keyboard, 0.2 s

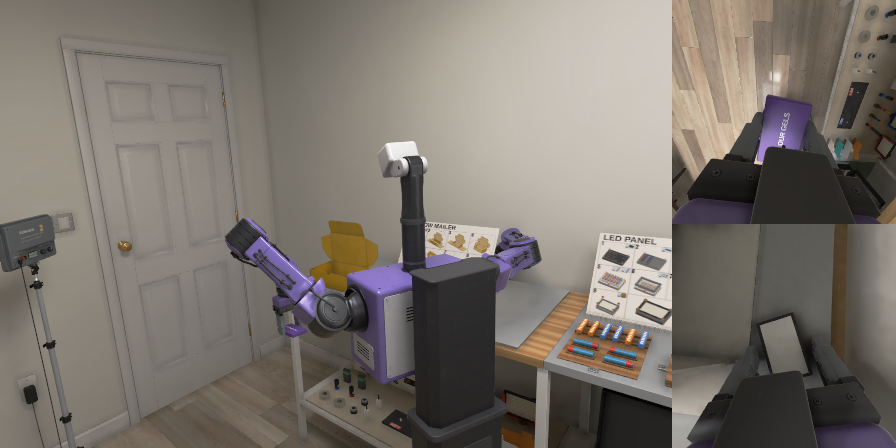R 617 627 1744, -46 85 26, 49 0 87, 76. L -200 625 1338, 0 100 0, 77 0 64, 57. Base. Camera 655, -1 20 98, 100 6 0

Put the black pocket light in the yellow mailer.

R> f1 L> x13
